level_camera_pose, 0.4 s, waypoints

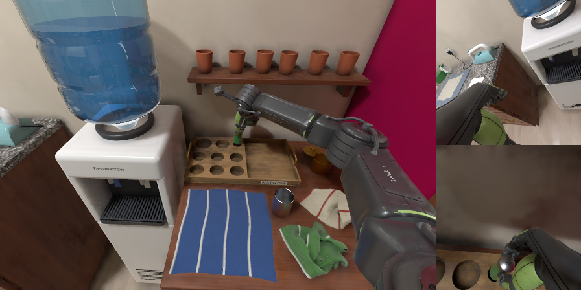R 84 448 668, -19 98 10, 44 0 90, 25, tips 15 25 124, 24 65 125, 6 65 125, -10 43 56, -22 42 51. L -440 299 138, 0 100 0, 47 0 -88, 96, tips 15 12 123, 21 -106 124, 4 -106 125, -13 -107 122, -28 -104 102. Base. Head -28 38. Camera 554, 0 62 79, 100 0 0
R521612417481598510544500590025t500500500i500500500m500500500r500500500l500500500 L390575284500600500547500412096t500500500i500500500m500500500r500500500l500500500 B500500500 E500500

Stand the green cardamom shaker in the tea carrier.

R521613416481598509544500590010t501517495i499492498m500493498l501499501
